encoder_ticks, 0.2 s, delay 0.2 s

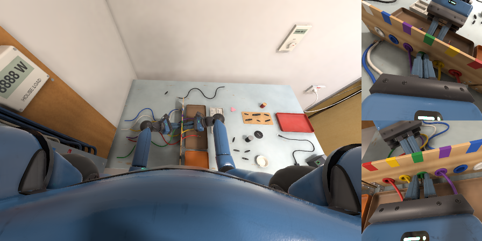R joints -2 3 88 59 -89 91, 450 -13 42, 0 86 -52, 100 0 0, 16. L joints -1 -9 102 54 -72 105, 447 40 48, 32 -78 -54, -93 -38 0, 6. Torso joints 671. Base. Camera 94 4 798, 47 2 -88, 5 -100 0
2027,2077,3045,2717,1040,3082,16,2042,1940,3210,2667,1224,3243,6,671,0,0,2048

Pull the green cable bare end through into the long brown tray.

2027,2077,3038,2723,1044,3078,0,2042,1940,3210,2667,1224,3243,0,671,0,0,2048
